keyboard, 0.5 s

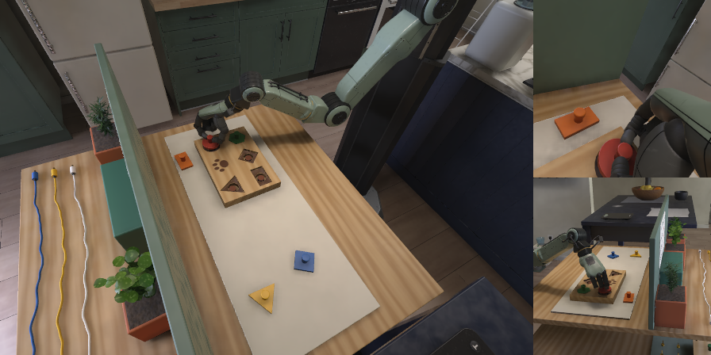R -162 683 700, -12 96 -23, -87 1 49, 7, tips 22 36 129, 24 73 130, 8 53 78, -14 50 69. Base. Camera 748, 4 78 62, 100 -6 0

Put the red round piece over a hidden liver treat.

> d1 f10 i1 l1 x7
